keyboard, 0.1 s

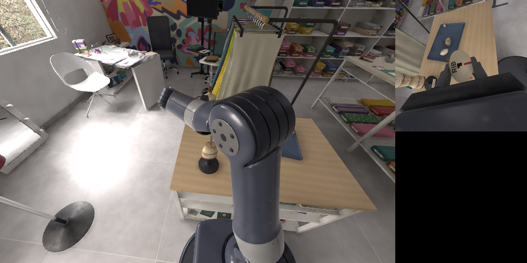R 74 409 455, 76 63 17, 16 6 -98, 47. Base. Head 6 45. Camera 1534, 0 71 70, 100 0 0

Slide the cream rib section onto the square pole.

> a22 f3 w3 k1 e1 j1 x10
